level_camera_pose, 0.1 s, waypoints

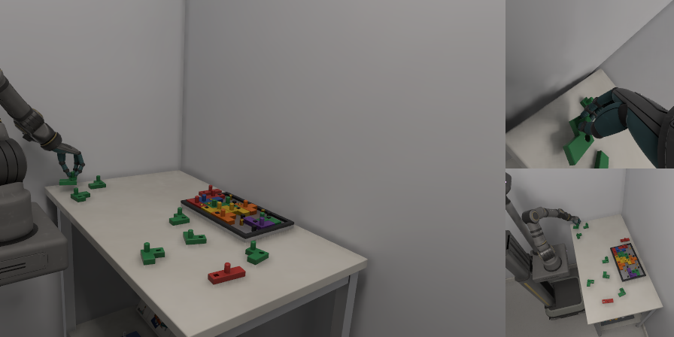R -570 380 1261, 6 100 6, 70 -8 71, 6, tips 13 31 105, 20 49 106, 5 50 105. Base. Camera 435, 2 25 97, 100 -7 0
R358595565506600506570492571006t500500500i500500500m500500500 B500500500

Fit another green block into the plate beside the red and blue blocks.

R376585569506600505570492571000t501507498i500497499m500497499 B500501500
